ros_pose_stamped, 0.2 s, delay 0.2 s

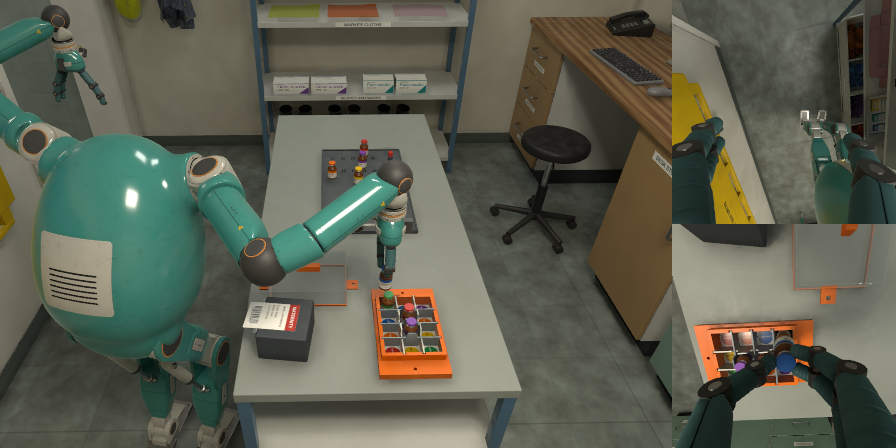R -25 -664 999, 0 1 -100, 97 26 0, 14, tips 0 -16 145, 12 15 146, -12 15 147. L 376 355 1126, 0 0 -100, 0 -100 0, 126, tips 0 75 145, 12 -74 147, -12 -74 147. Base. Camera -884 -760 1772, 77 19 -61, 24 -97 0
right_pose: {position: {x: -0.0247, y: -0.6644, z: 0.9989}, orientation: {x: -0.609, y: -0.793, z: -0.004, w: 0.002}}
right_gripper: {position: 0.0142}
right_thumb: {thumb_x: 0.0000, thumb_y: -0.0162, thumb_z: 0.1452}
right_index: {index_x: 0.0115, index_y: 0.0148, index_z: 0.1458}
right_middle: {middle_x: -0.0115, middle_y: 0.0154, middle_z: 0.1467}
left_pose: {position: {x: 0.3755, y: 0.3549, z: 1.1257}, orientation: {x: 1.000, y: 0.001, z: 0.000, w: 0.001}}
left_gripper: {position: 0.1261}
left_thumb: {thumb_x: 0.0000, thumb_y: 0.0751, thumb_z: 0.1455}
left_index: {index_x: 0.0115, index_y: -0.0741, index_z: 0.1465}
left_middle: {middle_x: -0.0115, middle_y: -0.0741, middle_z: 0.1465}
base: {forward: 0.0000, left: 0.0000, turn_left: 0.000}

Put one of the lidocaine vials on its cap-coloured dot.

right_pose: {position: {x: -0.0651, y: -0.6805, z: 0.9828}, orientation: {x: -0.609, y: -0.793, z: -0.001, w: 0.003}}
right_gripper: {position: 0.0000}
right_thumb: {thumb_x: 0.0000, thumb_y: -0.0097, thumb_z: 0.1427}
right_index: {index_x: 0.0115, index_y: 0.0120, index_z: 0.1449}
right_middle: {middle_x: -0.0115, middle_y: 0.0084, middle_z: 0.1437}
left_pose: {position: {x: 0.3756, y: 0.3548, z: 1.1257}, orientation: {x: 1.000, y: 0.001, z: 0.000, w: 0.001}}
